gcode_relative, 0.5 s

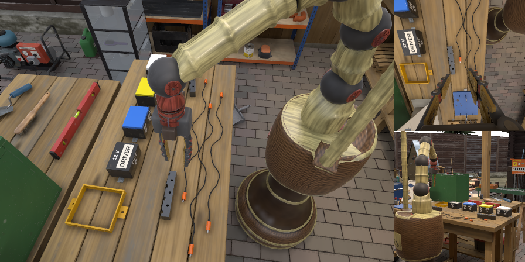R 395 494 1170, -2 7 -100, -94 -35 0, 46. Base. Camera 154 783 1776, 31 -52 -80, -88 -48 -2

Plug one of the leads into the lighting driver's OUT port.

G91 G1 X0.5 Y0.0 Z-35.7
